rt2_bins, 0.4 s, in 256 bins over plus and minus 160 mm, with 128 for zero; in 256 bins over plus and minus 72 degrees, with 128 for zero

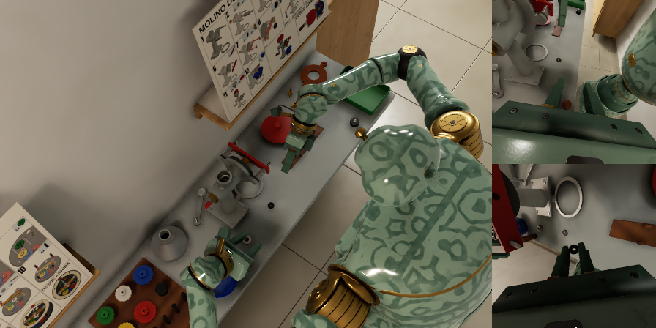R 437 -68 887, -4 58 -82, 26 -79 -56, 18. L 370 182 934, -1 -79 -61, -100 2 0, 37. Base. Camera -13 539 2315, 34 -34 -88, -79 -61 -7

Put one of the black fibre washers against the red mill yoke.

0 133 128 141 153 137 121 254 128 128 128 128 128 128 170 128 128 128
